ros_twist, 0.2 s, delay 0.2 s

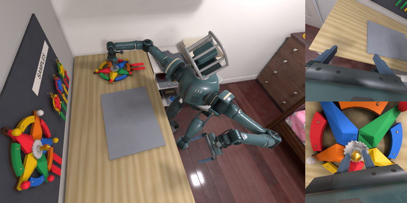R 273 -704 53, -1 0 -100, 15 99 0, 38. L 413 294 213, 62 -45 -64, -49 -86 13, 110. Base. Camera 834 329 1077, -43 -40 -81, -73 68 5

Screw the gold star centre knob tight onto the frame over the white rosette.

right_twist: {linear: {x: 0.000, y: 0.007, z: 0.124}, angular: {x: 0.00, y: 0.00, z: 0.00}}
right_gripper: {position: 0.038}
left_twist: {linear: {x: 0.000, y: 0.000, z: 0.000}, angular: {x: 0.00, y: 0.00, z: 0.00}}
left_gripper: {position: 0.110}
cmd_vel: {linear: {x: 0.000, y: 0.000}, angular: {z: 0.00}}
